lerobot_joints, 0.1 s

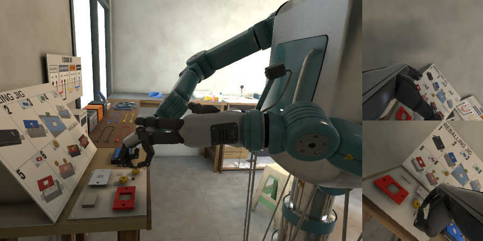R joints 64 29 -102 94 19 -58 86, 480 -100 41, 3 0 -100, 99 12 3, 3, tips 18 33 106, 18 59 108, 6 44 64. L joints -28 0 -11 136 15 -26 79, 382 103 258, 60 -80 -1, -78 -59 21, 96, tips 15 12 123, 21 -106 124, 4 -106 125. Torso joints 437. Camera 375 491 347, -4 -97 -25, -100 3 6
{"right_j1.pos": 63.7, "right_j2.pos": 29.2, "right_j3.pos": -101.7, "right_j4.pos": 93.9, "right_j5.pos": 18.7, "right_j6.pos": -58.0, "right_j7.pos": 86.1, "right_grip.pos": 3, "right_thumb_x.pos": 18.3, "right_thumb_y.pos": 33.3, "right_thumb_z.pos": 106.1, "right_index_x.pos": 18.2, "right_index_y.pos": 59.0, "right_index_z.pos": 107.9, "right_middle_x.pos": 6.4, "right_middle_y.pos": 44.2, "right_middle_z.pos": 64.4, "left_j1.pos": -27.6, "left_j2.pos": 0.2, "left_j3.pos": -10.8, "left_j4.pos": 136.2, "left_j5.pos": 15.1, "left_j6.pos": -25.6, "left_j7.pos": 79.3, "left_grip.pos": 100, "left_thumb_x.pos": 15.1, "left_thumb_y.pos": 11.9, "left_thumb_z.pos": 123.1, "left_index_x.pos": 21.2, "left_index_y.pos": -105.6, "left_index_z.pos": 124.3, "left_middle_x.pos": 4.1, "left_middle_y.pos": -106.1, "left_middle_z.pos": 125.3, "t1.pos": 437.4}

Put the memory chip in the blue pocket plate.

{"right_j1.pos": 65.9, "right_j2.pos": 34.9, "right_j3.pos": -102.0, "right_j4.pos": 92.0, "right_j5.pos": 22.4, "right_j6.pos": -50.7, "right_j7.pos": 81.2, "right_grip.pos": 0, "right_thumb_x.pos": 18.2, "right_thumb_y.pos": 35.8, "right_thumb_z.pos": 104.5, "right_index_x.pos": 19.3, "right_index_y.pos": 55.8, "right_index_z.pos": 106.5, "right_middle_x.pos": 6.4, "right_middle_y.pos": 44.4, "right_middle_z.pos": 64.4, "left_j1.pos": -27.6, "left_j2.pos": 0.1, "left_j3.pos": -10.8, "left_j4.pos": 136.4, "left_j5.pos": 15.1, "left_j6.pos": -25.7, "left_j7.pos": 79.3, "left_grip.pos": 100, "left_thumb_x.pos": 15.1, "left_thumb_y.pos": 11.9, "left_thumb_z.pos": 123.1, "left_index_x.pos": 21.2, "left_index_y.pos": -105.6, "left_index_z.pos": 124.3, "left_middle_x.pos": 4.1, "left_middle_y.pos": -106.1, "left_middle_z.pos": 125.3, "t1.pos": 436.6}
